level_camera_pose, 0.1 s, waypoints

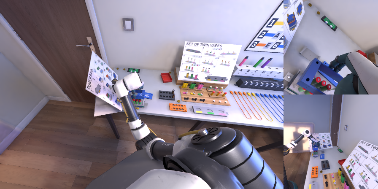R -34 524 471, 2 100 -1, 11 1 99, 53, tips 15 11 125, 24 80 125, 6 80 125, -10 43 56, -22 42 51. Base. Head -32 47. Camera 646, 1 75 66, 100 -2 0
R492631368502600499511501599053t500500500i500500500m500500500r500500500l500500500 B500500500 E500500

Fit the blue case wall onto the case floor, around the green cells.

R492631368502600499510501599040t501514499i500494499m500493498r500499500l501500500 B501500500 E505502
